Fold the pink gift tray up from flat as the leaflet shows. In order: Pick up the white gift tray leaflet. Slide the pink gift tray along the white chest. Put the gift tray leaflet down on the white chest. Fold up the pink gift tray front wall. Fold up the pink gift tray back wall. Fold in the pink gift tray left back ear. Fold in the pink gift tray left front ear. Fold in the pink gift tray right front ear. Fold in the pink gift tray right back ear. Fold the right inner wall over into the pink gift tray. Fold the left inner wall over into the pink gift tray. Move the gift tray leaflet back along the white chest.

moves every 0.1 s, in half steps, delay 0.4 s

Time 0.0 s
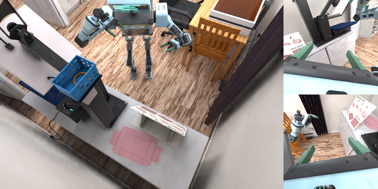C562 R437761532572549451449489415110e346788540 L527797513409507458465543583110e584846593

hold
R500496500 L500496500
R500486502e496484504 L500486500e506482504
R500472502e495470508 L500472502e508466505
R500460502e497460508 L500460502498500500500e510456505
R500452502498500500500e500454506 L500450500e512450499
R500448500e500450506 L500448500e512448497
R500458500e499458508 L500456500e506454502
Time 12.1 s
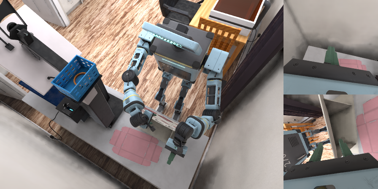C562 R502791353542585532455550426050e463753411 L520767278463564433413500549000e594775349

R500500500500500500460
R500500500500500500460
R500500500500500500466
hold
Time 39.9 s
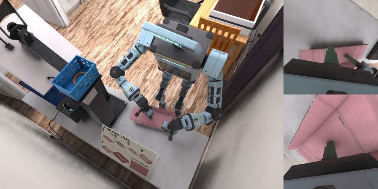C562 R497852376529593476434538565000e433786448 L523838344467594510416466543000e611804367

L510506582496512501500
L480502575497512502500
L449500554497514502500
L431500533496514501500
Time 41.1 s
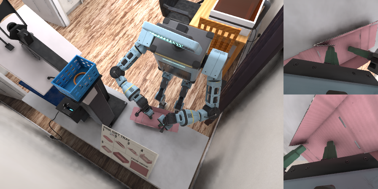C562 R497852376530592476434538565000e433786448 L514848359468594510436470571000e605808371

L568464532494518502500
L553472563494518502500
L543484581496520501500
L540494584496520501500
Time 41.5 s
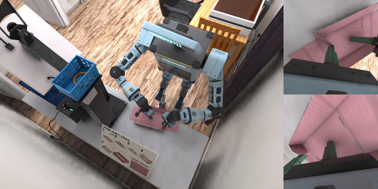C562 R497852376529592476434538565000e433786448 L523845363467594509446473580000e616807371

L541502585494520502500
L537508579494520502500
L522536545494520502500
L505562504495518503500
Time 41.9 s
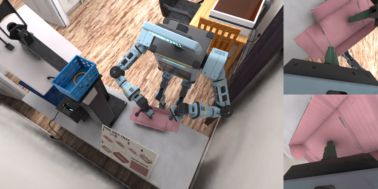C562 R497852376530592476434538565000e433786448 L536838375467594510459477588000e629804373

L492550455497518502500
L483522423496516501500
L463504424494516502500
L442502447494516502500
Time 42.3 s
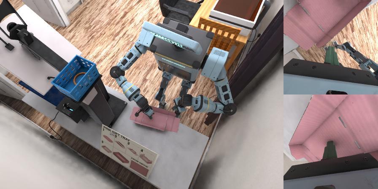C562 R497852376529592476434538565000e433786448 L544842391467594509473481594000e637805377

L428500478494514502500
L425500506494514502500
L435500533494516502500
L452500548495516503500
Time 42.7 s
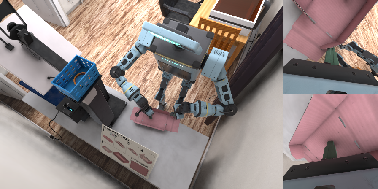C562 R497852376529593476434538565000e433786448 L539848378467594510485484598000e634803374

L475500545495514503500
L493500526494514502500
L508496476494516502500
L524488430494520502500
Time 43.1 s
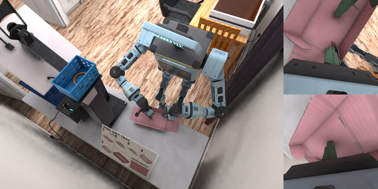C562 R497852376530592476434538565000e433786448 L524848379468594510497489599000e619807372

L546474425494520502500
L558466446494518502500
L542476473497512502500
L513492491
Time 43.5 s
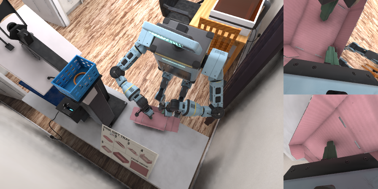C562 R497852376530592476434538565000e433786448 L522848383467594509509493599000e616807372

hold
hold
hold
hold
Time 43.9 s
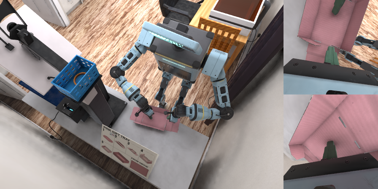C562 R497852376529593476434538565000e433786448 L532842371467594510522497598000e627799367

R493478504499488503500e488478496 L474494512492496503500
R484442513501474504500 L449490524483494506500
R463424524508472502500 L446502528483496506500
R447434539516474499500 L459524524488498503500
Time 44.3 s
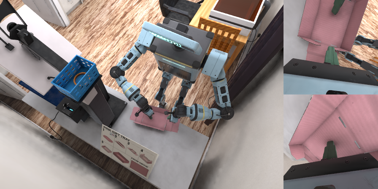C562 R497852376530592476434538565000e433786448 L532842371467594510522497598000e627799367

R448456555511478498500 L470550520494498502500
R455474570502482499500 L478560514
R469488580498486501500 L489548509
R480496582497488502500 L498530504
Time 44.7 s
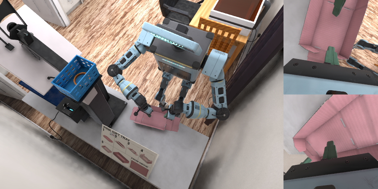C562 R493843379531594482425535555000e429778448 L524841375464593501519507598000e620803367

R491506585497490502500 L500520500
R499516579498492501500e482494560 L500518500
R501544549500494500500e495508532 L500512500
R495566508500494500500e507524503
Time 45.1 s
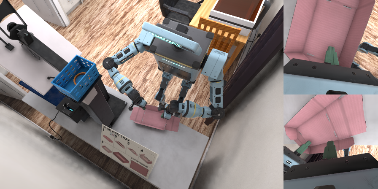C562 R484836394533594490418534545000e420773461 L519852378463593498519510598000e616808372

R482552462500496500500e512520478
R471520426498496501500e513506458 L501512502
R488504415
R519502423500498500500
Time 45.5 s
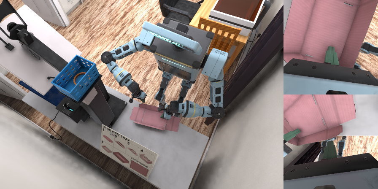C562 R483840409532594489414534539000e417772473 L519854378463593497519510598000e616808372

R547498441497496499500
R567500464
R572500494498498501500
R566500517498496501500
